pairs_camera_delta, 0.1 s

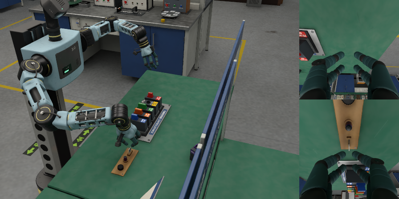R -86 188 1311, 15 58 80, -93 -19 31, 14, tips 18 -15 131, 19 15 131, -19 15 131, -19 -15 131. L 24 -207 1764, 39 84 38, 31 -51 80, 21, tips 19 19 131, 19 -19 131, -19 -19 131, -19 19 131. Base. Camera 939, -1 -84 -54

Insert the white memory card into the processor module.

R: position x=+0 y=+2 z=+2 grip=+1 thumb thumb_x=+0 thumb_y=+1 thumb_z=+1 index index_x=+0 index_y=+0 index_z=+0 middle middle_x=+0 middle_y=+0 middle_z=-1 ring ring_x=+0 ring_y=+0 ring_z=+0 | L: position x=+0 y=+0 z=+0 grip=-1 thumb thumb_x=+0 thumb_y=-1 thumb_z=+0 index index_x=+0 index_y=+0 index_z=+0 middle middle_x=+0 middle_y=+0 middle_z=+0 ring ring_x=+0 ring_y=-1 ring_z=+1 | base forward=+0 left=+0 turn_left=+0.0
